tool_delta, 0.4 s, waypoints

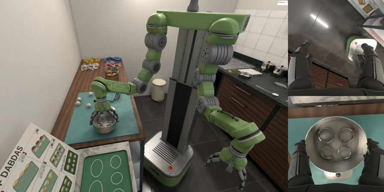R -235 628 672, 1 100 -7, -98 -1 -21, 126, tips 19 -82 143, 18 82 142, -18 83 141, -18 -82 142. L 385 625 346, 0 100 0, -73 0 68, 126, tips 18 74 147, 18 -74 147, -18 -74 147, -18 74 147. Base. Camera 708, 2 54 84, 100 -3 0

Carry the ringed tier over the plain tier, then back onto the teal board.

R500500504500500500500t500508504i500487505m500487506r500514506
